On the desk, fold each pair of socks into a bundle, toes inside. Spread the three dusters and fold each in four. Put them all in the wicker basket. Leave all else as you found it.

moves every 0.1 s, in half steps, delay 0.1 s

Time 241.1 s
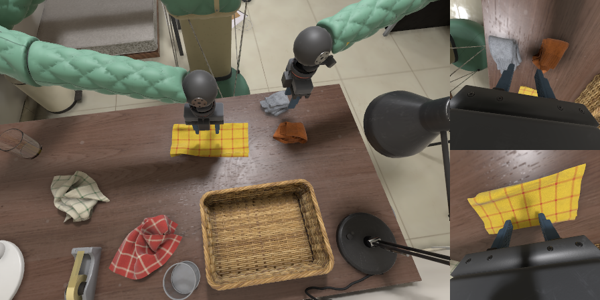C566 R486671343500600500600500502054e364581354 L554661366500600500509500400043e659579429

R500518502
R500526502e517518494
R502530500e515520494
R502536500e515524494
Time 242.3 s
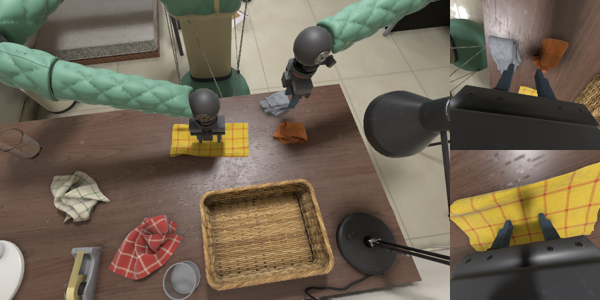C566 R487688343500600500600500502054e368591353 L554661366500600500509500400043e659579429

hold
R498500502500500500493
hold
hold
hold
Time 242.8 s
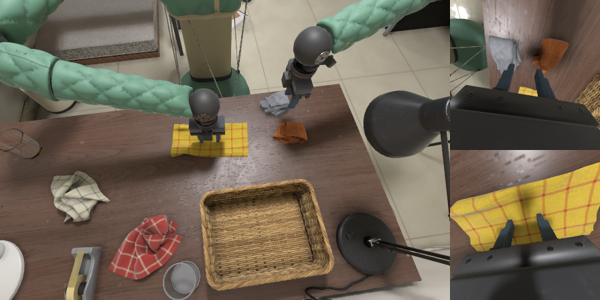C566 R487688343500600500600500502047e368591353 L554661366500600500509500400043e659579429

R498500502500500500494
hold
R498500502500500500494
hold
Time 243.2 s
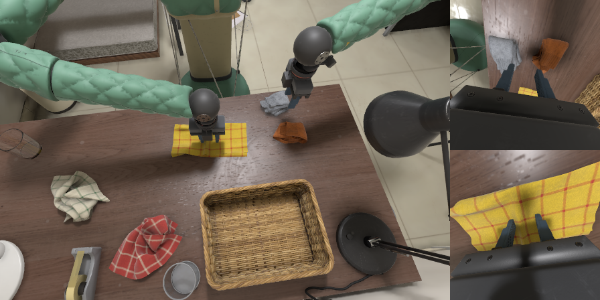C566 R487688343500600500600500502036e368591353 L554661366500600500509500400043e659579429

R498500502500500500493
hold
R498500502500500500494
hold
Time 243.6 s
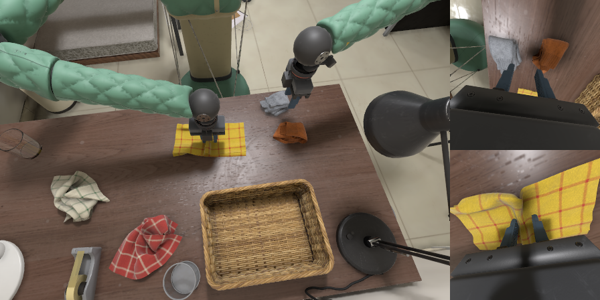C566 R487688343500600500600500502023e368591353 L554661366500600500509500400043e659579429

R498500502500500500494
hold
R498500502500500500493
hold
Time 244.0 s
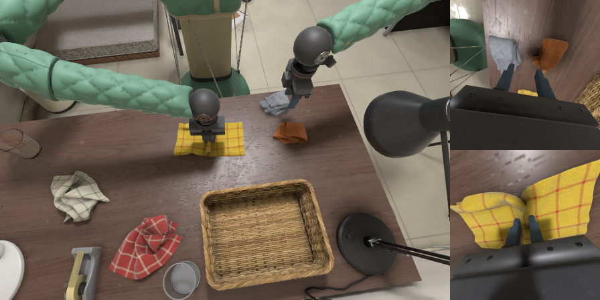C566 R487688343500600500600500503012e368590353 L554661366500600500509500400043e659579429

R498500502500500500496
hold
hold
hold
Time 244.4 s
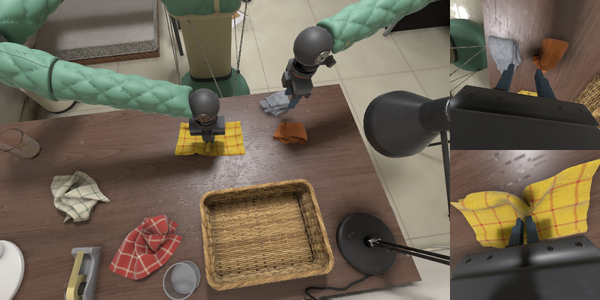C566 R487688343500600500600500503008e368591353 L554661366500600500509500400043e659579429

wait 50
R498488502
R498474502
R500460502
R500450502
R500444502
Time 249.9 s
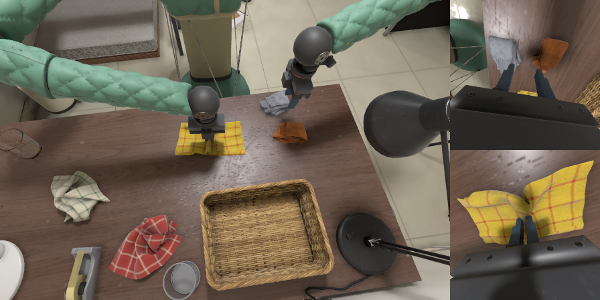C566 R487682343500600500600500503008e367587353 L554661366500600500509500400043e659579429

R500438502e502470500
R502438502e506466499
R506436501
R510442501
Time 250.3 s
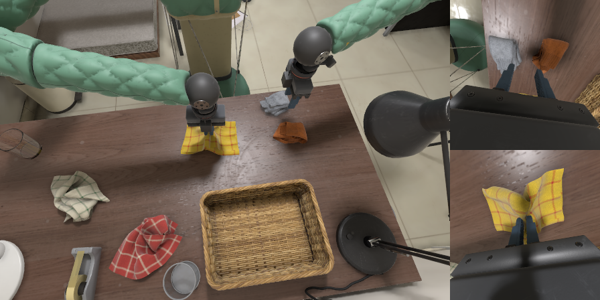C566 R487670343500600500600500503008e366579354 L554661366500600500509500400043e659579429

R514448504
R518454502
R526460503
R534464502
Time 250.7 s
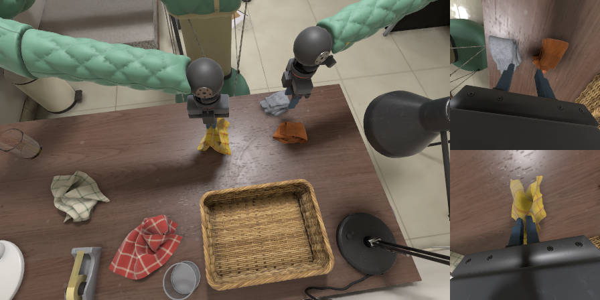C566 R491660343500600500600500503008e369575353 L554661366500600500509500400043e659579429

R540466503
R548468503
R554470502e560492483
R556478502e564492483
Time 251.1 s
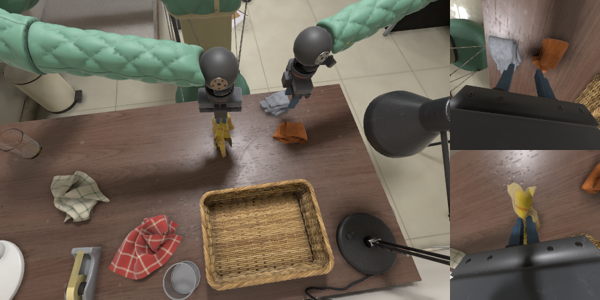C566 R501653343500600500600500503008e379571350 L554661366500600500509500400043e659579429

R556482504
R550486504
R540490503
R520494502
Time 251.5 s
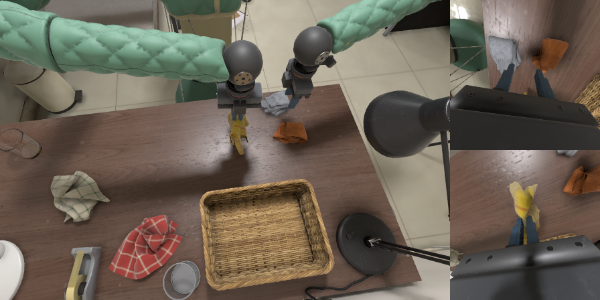C566 R512650343500600500600500502008e389570347 L554661366500600500509500400043e659579429

hold
hold
R498498502
hold
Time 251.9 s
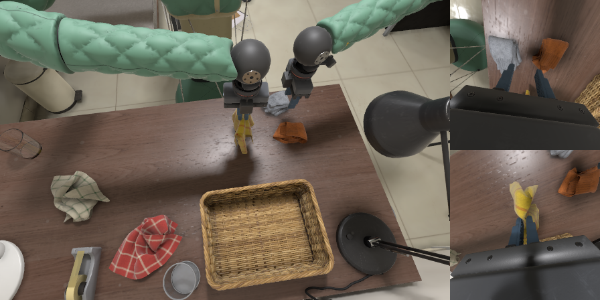C566 R514650343500600500600500503008e390570347 L554661366500600500509500400043e659579429

R500498502
R500498502
hold
hold
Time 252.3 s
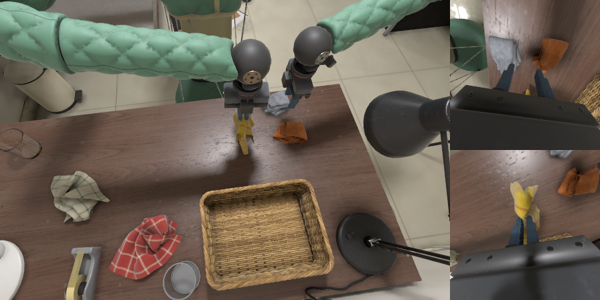C566 R514650343500600500600500503008e390570347 L554661366500600500509500400043e659579429

hold
hold
hold
hold
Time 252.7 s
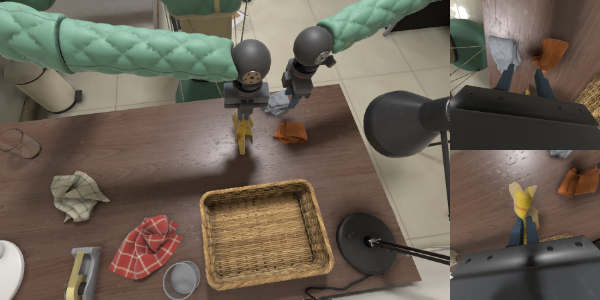C566 R514650343500600500600500503008e390570347 L554661366500600500509500400043e659579429

hold
hold
hold
hold
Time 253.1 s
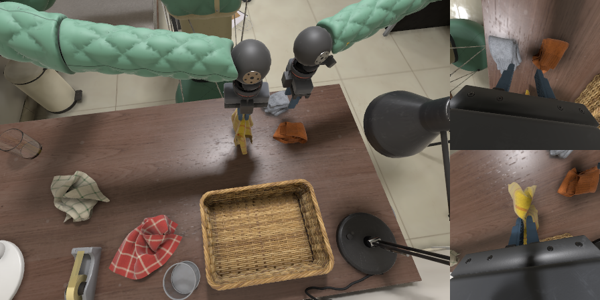C566 R514650343500600500600500503008e390570347 L554661366500600500509500400043e659579429

hold
hold
hold
hold
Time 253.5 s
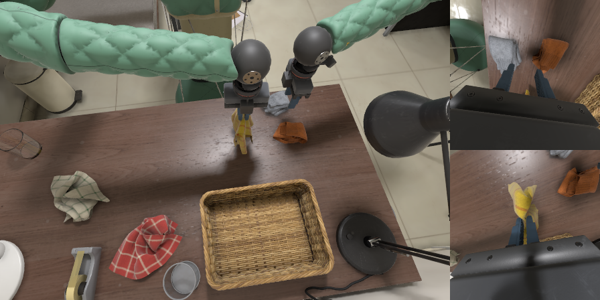C566 R514650343500600500600500503008e390570347 L554661366500600500509500400043e659579429

hold
hold
hold
hold
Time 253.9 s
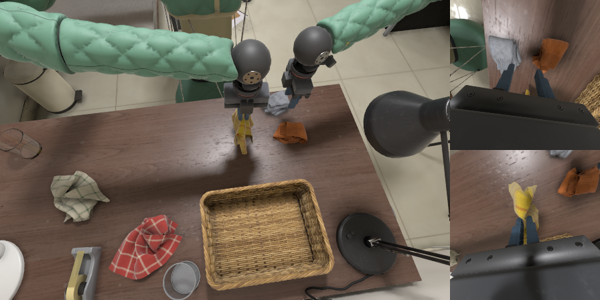C566 R514650343500600500600500503008e390570347 L554661366500600500509500400043e659579429

hold
hold
hold
hold
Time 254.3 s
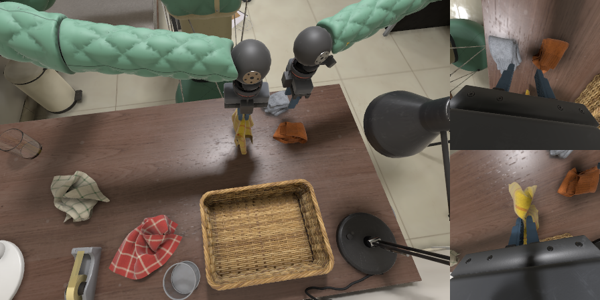C566 R514650343500600500600500503008e390570347 L554661366500600500509500400043e659579429

hold
R512504503500500496500
R524512503499500492500
R530520503499500488500
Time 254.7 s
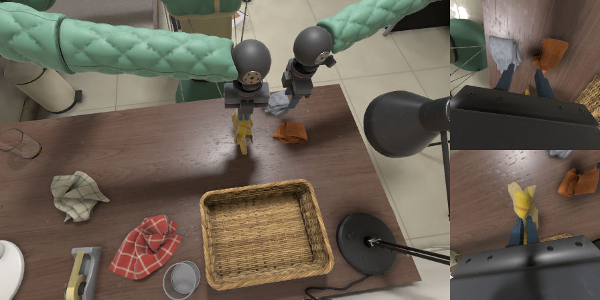C566 R516651343502600500600498503008e391572347 L554661366500600500509500400043e659579429

R528524503500500484500
R512526501500500480500
R494528501500500478500
R474526501500502478500
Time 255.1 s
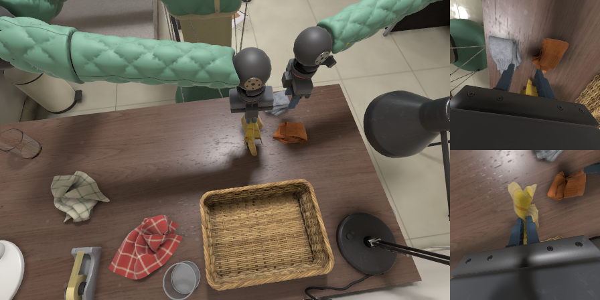C566 R520657343514599500599486502008e387580347 L554661366500600500509500400043e659579429

R464526502500500478500e432546516
R462524502501500476500e427546522
R462526502501500476500e431550524
R464524500500500478500e431550526
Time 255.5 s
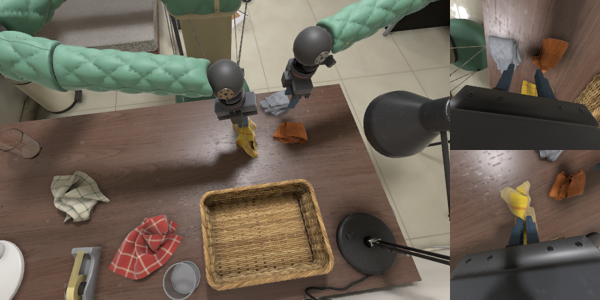C566 R513663343530595501595470502008e371589352 L554661366500600500509500400043e659579429

R464526500500500478500e434552529
R466522500500500478500e436550531
R466524500500500478500e438550533
R466526502500500478500e444546534
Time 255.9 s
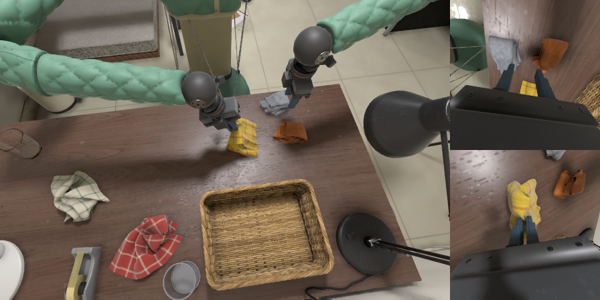C566 R506668343545589501589455502007e356598359 L554661366500600500509500400043e659579429

R466528502500500478500
R468528500500500478500
R468530500500500478500
R470530501500500480500
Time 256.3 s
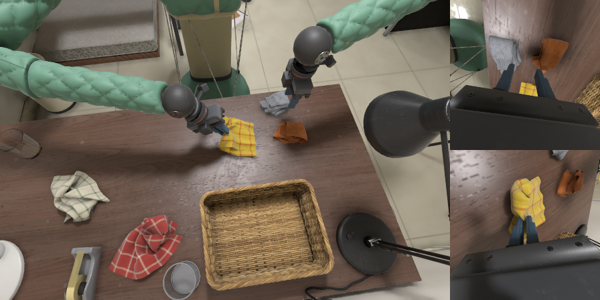C566 R499675343559581502581441502007e344607367 L554661366500600500509500400043e659579429

R472532501500500484500
R476530501500500486500
R480530502499500488500
R482526502499502490500
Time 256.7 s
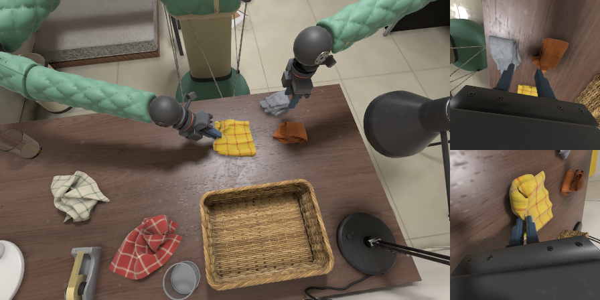C566 R494682343568573502573432502007e337614374 L554661366500600500509500400043e659579429

R486518502
R492510503500500498500
R498502502
hold
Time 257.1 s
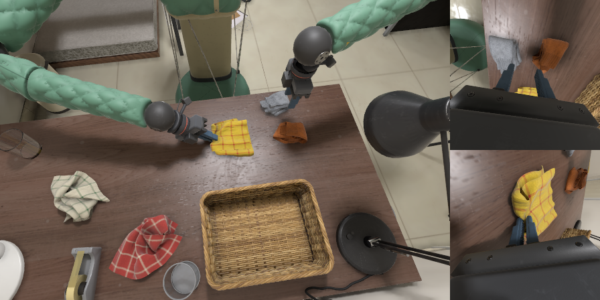C566 R492686343571571501571429501007e335617376 L554661366500600500509500400043e659579429

hold
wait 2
R504496502500500500497
R508494503500500500506
R510494501e511498489
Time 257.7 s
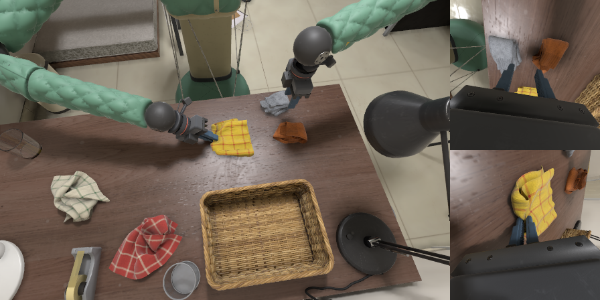C566 R493685343570571501571430502004e336617375 L554661366500600500509500400043e659579429

R510492501500500498518e513498489
R508490503
R504492502500500500510
R502490502
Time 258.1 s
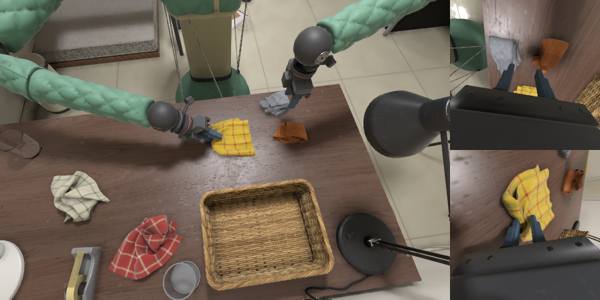C566 R495684343571570502570429501032e337615374 L554661366500600500509500400043e659579429

R496492502500500502500
R484488502499500508500
R470488501498500516500
R466484500499500524500
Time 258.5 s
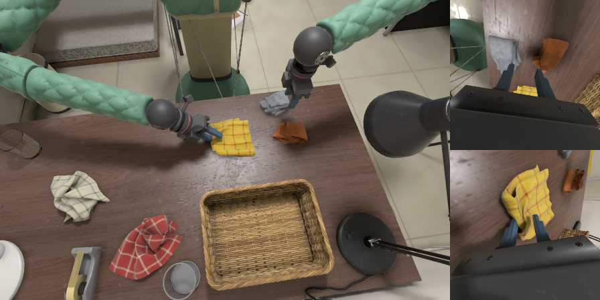C566 R491682343567575501575433502032e336612374 L554661366500600500509500400043e659579429

R468478500499500528503
R478466502500500532500
R484458502500500534500
R486458500501504528500
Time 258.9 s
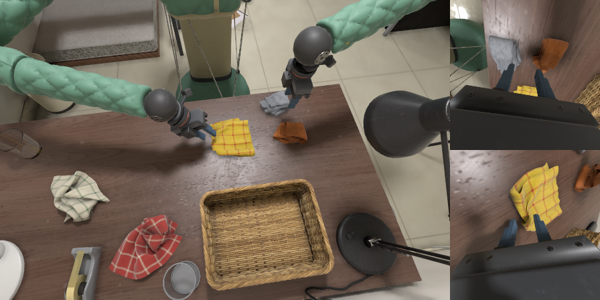C566 R486676343548588501588452502035e339602369 L554661366500600500509500400043e659579429

R482464500502510520500e520460482
R474468497504516517500e507464491
R468472494505516513503
R461476492505518513500
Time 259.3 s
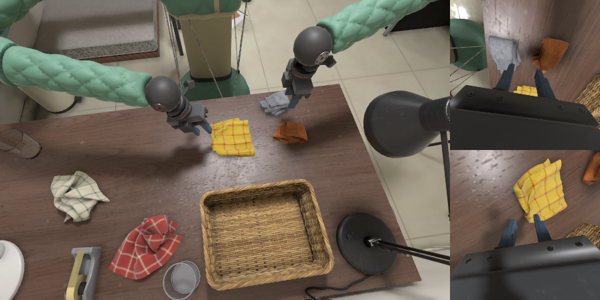C566 R482670342536593499593464492035e340594368 L554661366500600500509500400043e659579429

R455480491505518511504
R451482488505518511500
R453486489503516510500
R459490489503512508500
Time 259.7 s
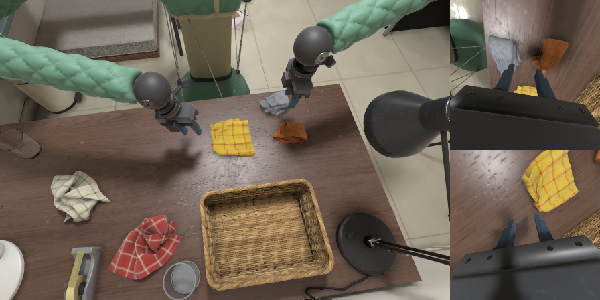C566 R472667339529596498593472479039e336590371 L554661366500600500509500400043e659579429

R467494492501508506500
R480496496
R492498501500502502500
R498498502
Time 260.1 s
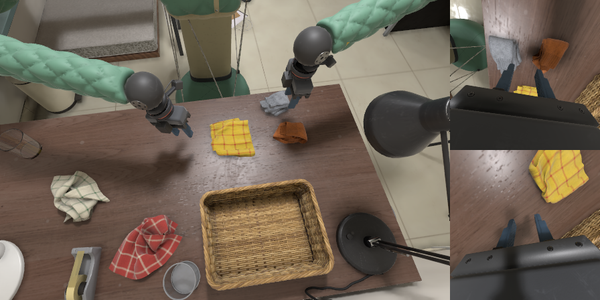C566 R468666338526597497593475475039e334589372 L554661366500600500509500400043e659579429

Re507500495
hold
hold
R482496498502508502500 L479496492
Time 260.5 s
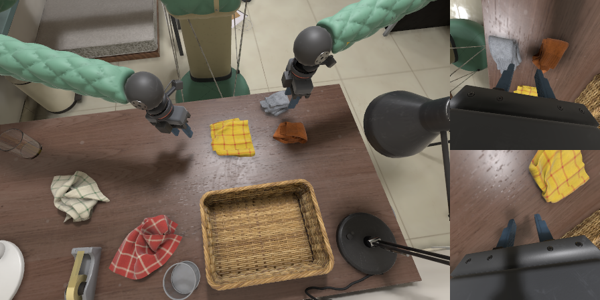C566 R468666338525597497593475475039e334588372 L554661366500600500509500400043e659579429

R463490492504516504503 L458492481
R441488485503522508500 L437490469
R427488484505526511500e473484521 L426488463
R423486483505530513500e473480523 L418488459
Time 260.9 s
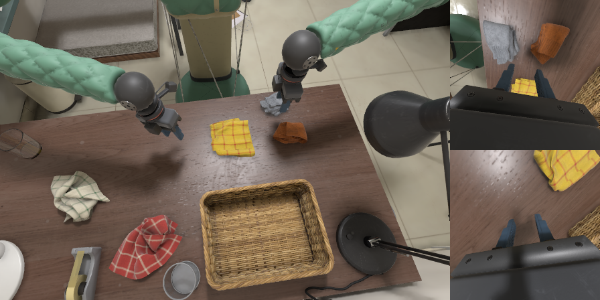C566 R457665335520598497590481460042e329586377 L542660360500600500509500400043e652578416

R418484481504534515500e473484527 L411488454e427490401
R417488483506536515500e473490525 L408488455e422492405
R418488481506536515500e477490522 L408488455e420496410
R420488481506536515500e480490520 L409490453e417500414
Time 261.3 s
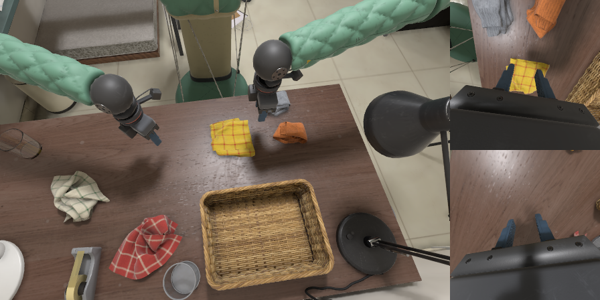C566 R440662330509600497578491438042e322582383 L523658350500600500509500400043e637575397

R422492481506534515503e482494520 L409494453e415504418
R424494479505534511500e479498522 L408496455e414508424
R428496480501534506500e479502522 L410498456e417510432
R430496480500534504500e477504526 L412496456e413508436
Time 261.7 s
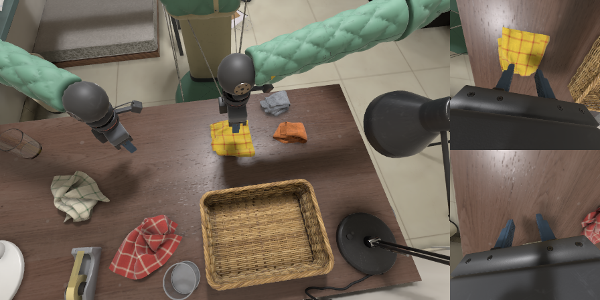C566 R423662326501600500560499420045e316581390 L503658339500600500509500400043e619575381

R430496480500534502500e477506526 L410496456e410508440
R428498478500534502500e479506526 L410496456e410510444
R430498476500534500500e481506524 L410496456e407512447
R432498476500534500500 L411496454e407514451
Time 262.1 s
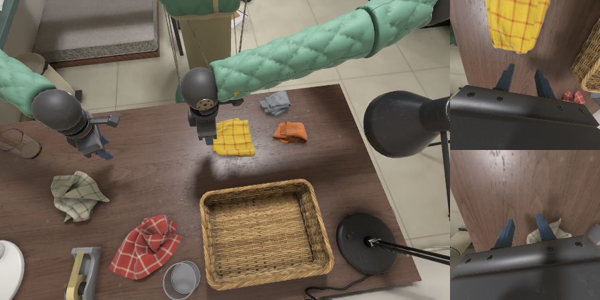C566 R407662320501600500537500407045e309581398 L483657329500600500509500400043e600576370

R434498478500534500500 L412498456e404516455
R436498479500534502500 L412498458e402516459
R438498479500534502500 L410496458e400512462
R440500481500534500500 L410496456
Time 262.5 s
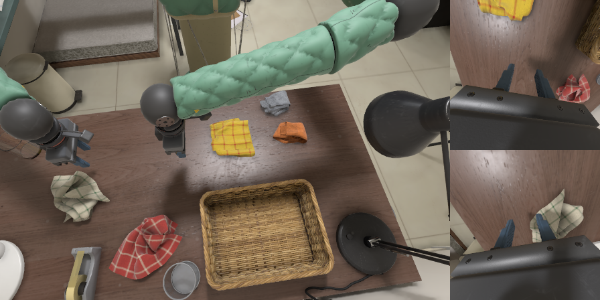C566 R393662315500600500513500401045e305582404 L464658320500600501509501400043e581577361

R442498481500534500500 L410496456
R445500484500534502500 L412498458498502500500
R451500484498534502500 L414500460498506500500e392520478
R453504485498536500500 L412506460500508502500e387520481
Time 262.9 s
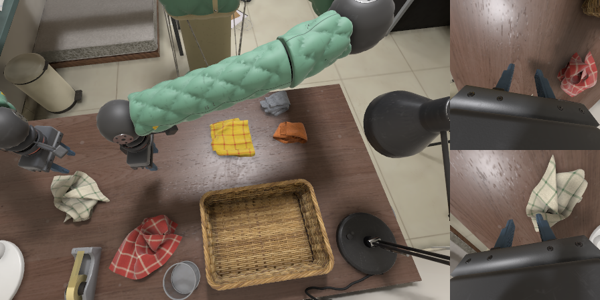C566 R381663311500600500487500401045e302583408 L445658310501600500507500400043e560579356

R453508485500536500500 L412512460500510502500
R455512487500536500500 L414518460498512502500
R455514487500536502500 L412524460498512500500
R459516489500534502500 L414528462498512500500e379538502
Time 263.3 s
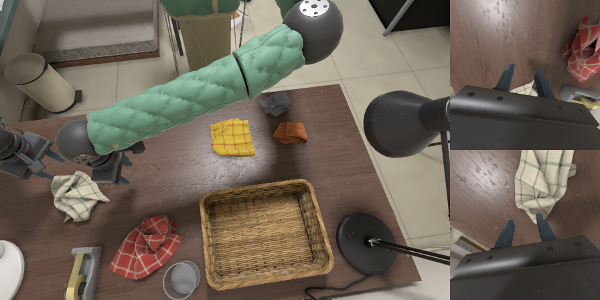C566 R371666308500600500462500408045e300585411 L425662301500600501499501400043e539585354

R461518490500534500500 L412532462498512502500e369542505
R467518490498534500500e507508491 L420532463498510502500e372544512
R469520492500532500500 L425534469498510500500
R477510493500526500500 L441522473498508500500
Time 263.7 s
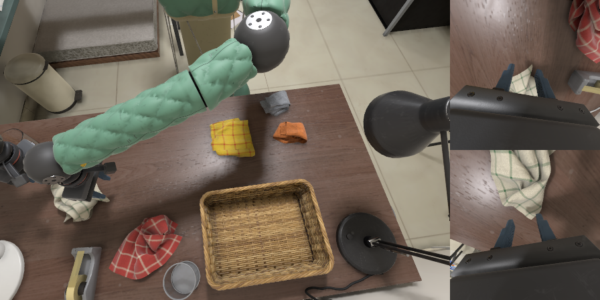C566 R363671305501600500440500420045e300585412 L407669293500600501491501400043e516591356

R484512498500518502500 L458522483498506502500
R494502499498510502500 L479510490498504502500
L494500497
R502496502 L502496502
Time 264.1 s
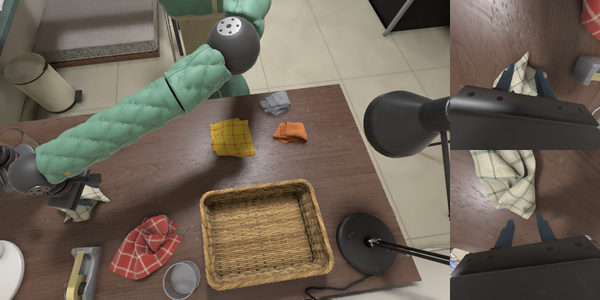C566 R360673305500600500433500426045e300586412 L401672290500600500488500401043e507594358

hold
hold
hold
R504496502 L504496502
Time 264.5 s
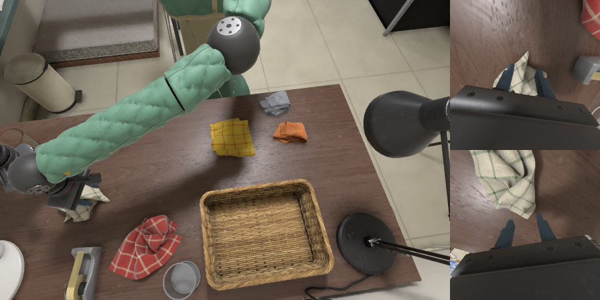C566 R360673305500600500433500426045e300586412 L401673290500600500488500401043e507595358

R504494500 L506496501
hold
hold
hold
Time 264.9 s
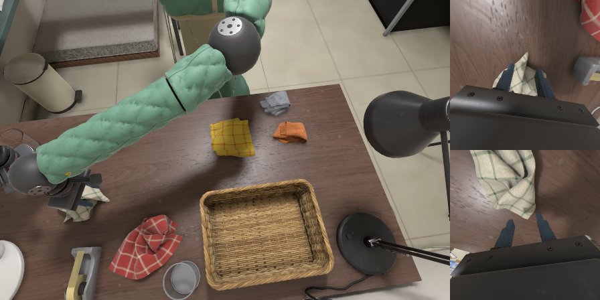C566 R361673304500600500433500426045e300586412 L401672290500600500488500401043e508595358

R502504502 L502506504
R502514502500498500500 L502514504500502500500
R502524500 L504524504
R502528500500496500500 L504530502500504500500
R502534502 L504534502e469530511
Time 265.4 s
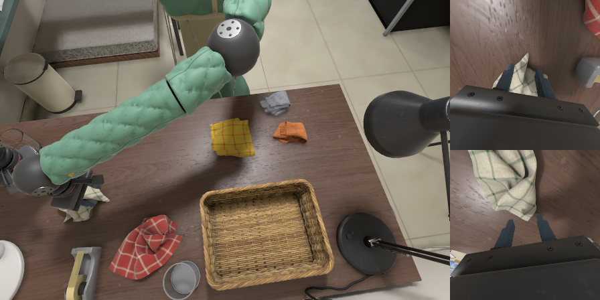C566 R361677304500600500434500425045e300587411 L402677290500600500487500401043e507598358

R502534502500496500500 L502532504500504500500
R502534500 L502530502
R502530500 L504530502
R502526502e512506479 L504524502
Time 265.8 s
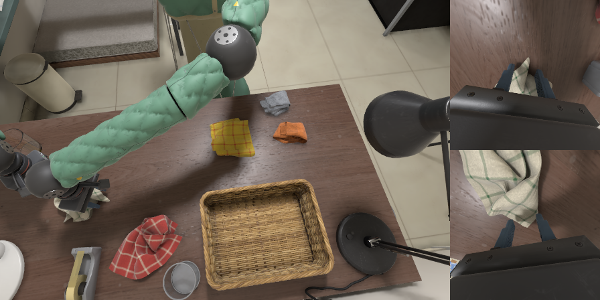C566 R361685304500600500436500423045e301590409 L402684290500600501484501401043e505602359

R502518502e512508481 L502516502
Re510512485 L502508502
R502500502500500500497
R502500502500500500496
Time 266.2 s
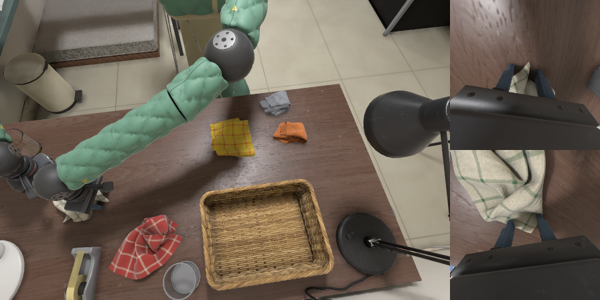C566 R361688304500600500436500423045e302590409 L402688290500600500484500401043e505603359

R500500502500500500509
hold
hold
hold
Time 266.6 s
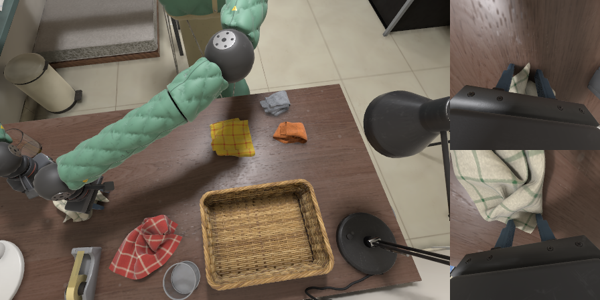C566 R361688304500600500436500423044e302590409 L402688290500600500484501401043e505603359

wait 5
R502500504500500500495 L502494504498500500494
hold
hold
hold
